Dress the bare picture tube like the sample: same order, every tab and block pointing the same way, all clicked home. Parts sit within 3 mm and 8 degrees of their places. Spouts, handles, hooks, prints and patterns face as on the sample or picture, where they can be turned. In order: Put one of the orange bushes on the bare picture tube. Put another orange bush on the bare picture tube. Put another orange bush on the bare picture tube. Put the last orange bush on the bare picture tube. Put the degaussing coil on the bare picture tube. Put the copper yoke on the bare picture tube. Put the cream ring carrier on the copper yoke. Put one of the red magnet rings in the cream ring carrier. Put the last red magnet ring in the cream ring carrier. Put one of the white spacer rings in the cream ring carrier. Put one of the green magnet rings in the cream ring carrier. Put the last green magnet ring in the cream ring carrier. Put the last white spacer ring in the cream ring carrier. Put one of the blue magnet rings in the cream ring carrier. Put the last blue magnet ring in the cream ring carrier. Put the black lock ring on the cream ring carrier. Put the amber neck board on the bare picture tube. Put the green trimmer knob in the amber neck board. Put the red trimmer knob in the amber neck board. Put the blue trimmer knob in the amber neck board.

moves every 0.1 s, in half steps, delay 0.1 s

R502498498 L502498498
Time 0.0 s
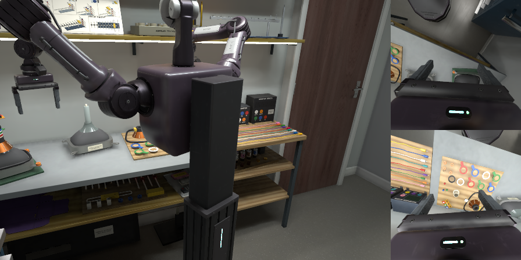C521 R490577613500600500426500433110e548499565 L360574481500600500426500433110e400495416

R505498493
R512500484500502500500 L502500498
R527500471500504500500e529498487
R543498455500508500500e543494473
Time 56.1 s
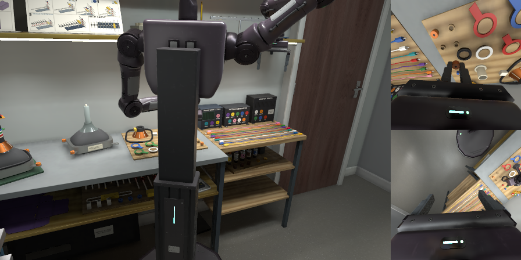C521 R589541562500600500405500532110e598466486 L493641621497594533400500490018e423586547

L423498509500480500500
L423498509500480500500
L423500509502480502500
L423500509500482502500
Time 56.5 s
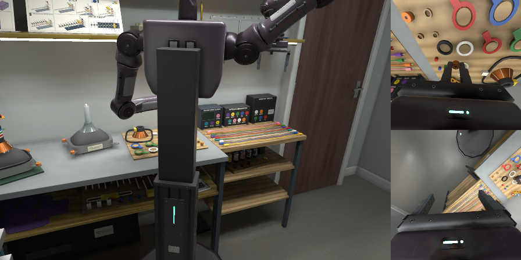C521 R589541562500600500405500532110e598466486 L476641623492594533403500475018e416586542

L423498509500482500500e480498480
L423500509500480500500
L423500509500480500500
L422500507500480500500
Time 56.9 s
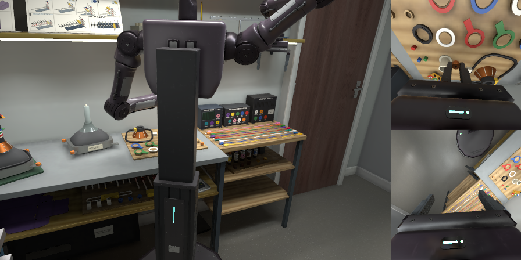C521 R589541562500600500405500532110e598466486 L459641626487594531408500461018e413586536

L422500507500480500500
L423500509500480500500
L423498509500480500500
L423498509500480502500
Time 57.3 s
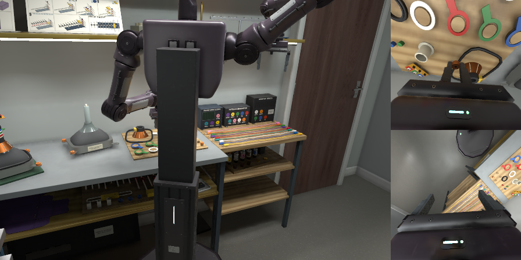C521 R589541562500600500405500532110e598466486 L442641628483594528415500447018e412586531

L422500507500480502500
L422500507500480500500
L424500507500480500500
L423498509502480500500
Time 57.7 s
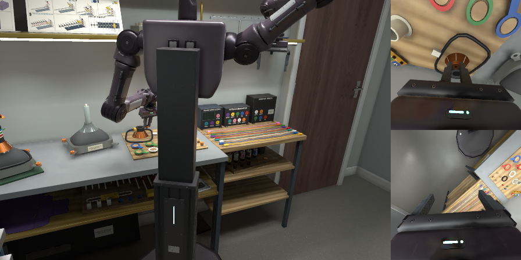C521 R589541562500600500405500532110e598466486 L425641630478594525424500434018e412586529

L423498509502482500500
L424500507500482500500
L425500509500480502500
L423498509500480502500
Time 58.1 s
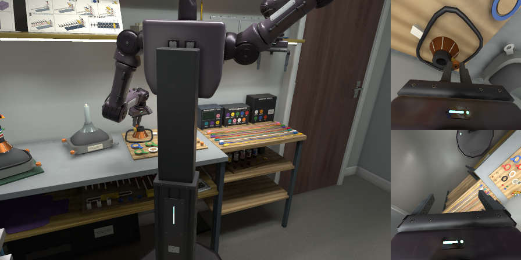C521 R589541562500600500405500532110e598466486 L408642632475594522435500424018e412586530

L422498507500480500500
L424498507500480500500
L424498507500480500500e487494526
L425498509500480500500
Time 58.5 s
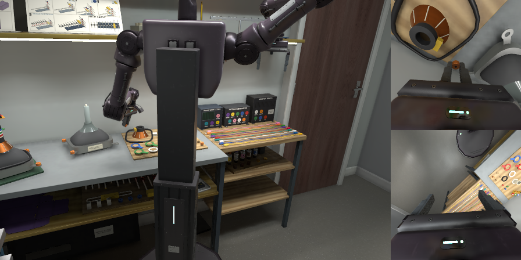C521 R589541562500600500405500532110e598466486 L391641634472594518448500415018e411586534

L425500509500480500500
L425498509502480500500
L426498507502482500500
L430498504500482502500
